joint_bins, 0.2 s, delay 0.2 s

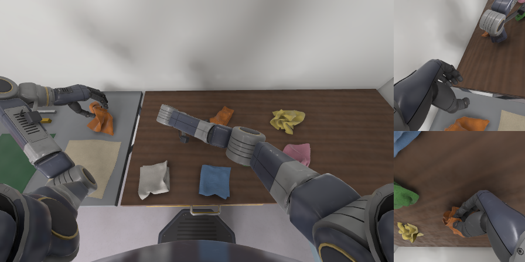R joints -22 55 -64 34 15 -101 -54, 521 -71 852, 33 -93 -16, -6 15 -99, 0, tips 14 38 124, 21 52 126, 4 53 124, -13 47 121, -27 50 110. L joints 45 43 -4 77 59 -109 -66, 495 372 1002, 15 -19 -97, -61 75 -25, 40, tips 15 -19 125, 21 -74 126, 4 -75 125, -12 -75 122, -28 -77 109. Torso joints 623. Base. Head 0 57. Camera 104 2 1470, 54 0 -84, 0 -100 0

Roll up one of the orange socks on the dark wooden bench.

130 128 131 131 131 130 126 0 128 128 128 128 128 128 128 128 128 128 128 128 128 128 128 128 128 128 128 128 128 128 104 128 128 128 128 128 128 128 128 128 128 128 128 128 128 128 128 128 128 128 128 128
